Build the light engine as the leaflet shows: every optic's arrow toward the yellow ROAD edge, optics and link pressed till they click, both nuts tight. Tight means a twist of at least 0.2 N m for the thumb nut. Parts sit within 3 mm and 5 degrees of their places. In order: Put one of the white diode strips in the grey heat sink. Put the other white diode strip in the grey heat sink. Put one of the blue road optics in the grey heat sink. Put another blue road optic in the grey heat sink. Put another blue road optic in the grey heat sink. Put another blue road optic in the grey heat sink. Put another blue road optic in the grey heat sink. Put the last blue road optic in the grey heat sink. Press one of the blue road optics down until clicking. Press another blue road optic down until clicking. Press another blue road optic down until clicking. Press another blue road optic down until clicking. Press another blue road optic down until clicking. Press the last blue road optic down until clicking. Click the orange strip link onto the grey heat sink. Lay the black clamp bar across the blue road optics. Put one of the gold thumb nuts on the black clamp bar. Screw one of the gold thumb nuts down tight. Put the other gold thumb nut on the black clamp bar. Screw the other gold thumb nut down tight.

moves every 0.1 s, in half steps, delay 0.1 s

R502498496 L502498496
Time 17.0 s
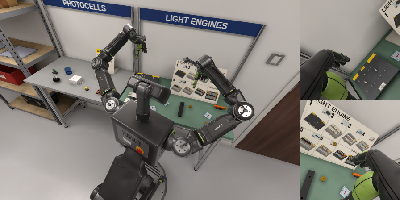C545 R586643434501600500556500583096t515488623i521606624m504606625r487607622l472604602e611623354 L491633503500600500444500417096t515512623i521394624m504394625r487393622l472396602e423632457

R502492496 L502492496
R499480497e500482500 L502480496e502482501
R499464497e500466500 L500462496e500466500
R500452496e499456502 L500450496e502456501
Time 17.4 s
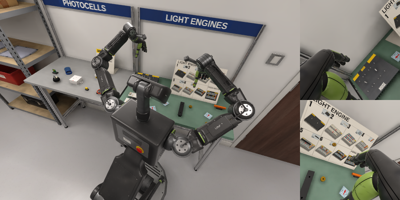C545 R586638434501600499556500583096t515488623i521606624m504606625r487607622l472604602e611619355 L491629503500600500444500417096t515512623i521394624m504394625r487393622l472396602e424628457

R502448496e499456502 L499446497e504454500
R501452498e499456502 L502450496e504454500
R500456496e500458500 L502456496e502458501
R500456496e500460500 L501458498e500458500
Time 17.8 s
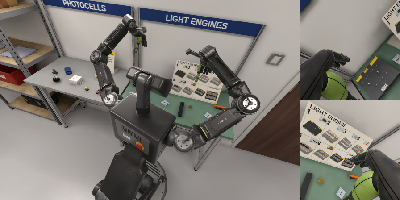C545 R586628434501600499556500583096t515488623i521606624m504606625r487607622l472604602e611610355 L491618503500600500444500417096t515512623i521394624m504394625r487393622l472396602e424618457

R502460496e502462501 L499460497e500460500
R501472498e504466500 L500470496e496468500
L500486496
hold
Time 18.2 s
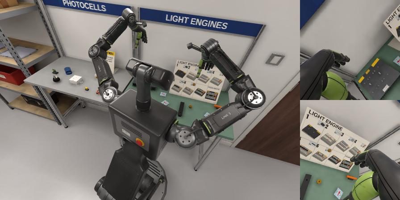C545 R586622434501600499556500583096t515488623i521606624m504606625r487607622l472604602e611603355 L491612503500600500444500417096t515512623i521394624m504394625r487393622l472396602e424612457

hold
hold
hold
hold
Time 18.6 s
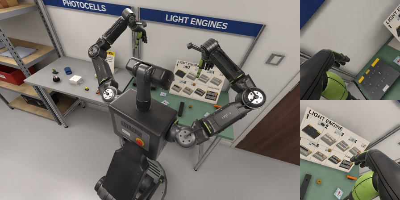C545 R586622434501600499556500583096t515488623i521606624m504606625r487607622l472604602e611603355 L490613503500600500444500417096t515512623i521394624m504394625r487393622l472396602e423612457

Li499500500m500508500r500503501
Li497500500m500530494r500525500l501510505
Li495500500m501553474r501555484l504540505
Li495500500m502552453r502560458l507562484
Lm502531457r502539446l506553457
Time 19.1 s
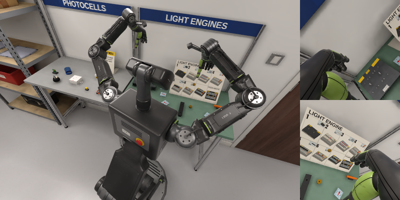C545 R586622434501600499556500583096t515488623i521606624m504606625r487607622l472604602e611603355 L490613503500600500444500417087t515512623i518395624m504425618r488421621l473409608e423612457

Lm501510474r501514461l503526456
Ll500503472
Lr501500495l500500492
Ll501500498
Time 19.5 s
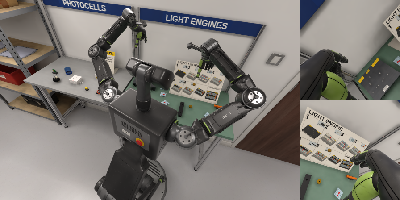C545 R586622434501600499556500583096t515488623i521606624m504606625r487607622l472604602e611603355 L490613503500600500444500417072t515512623i515395624m506456575r489460567l478461563e423612457

Ll501500498
Lt500499501i500502501
R508500482 L497512492500490500500t500488502i500517502
R520504463 L491536485500476500500
R533508442 L485564478500462500500t500486501i500513500
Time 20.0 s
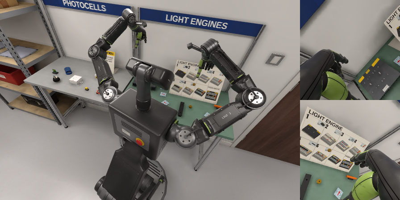C545 R587623432501600499556500583096t515488623i521606624m504606625r487607622l472604602e613604351 L490615503500600500449500414062t515507624i515405626m506456575r491460566l479461560e421614457

R542512427 L479584472500448500500t500492500i500509499
R546514417 L477594468500440500500i500504500
R547516416 L476596470499440502500t500497498i500505500e476526494
R548516418 L475600472499440502500t500496499i500501500e484524497
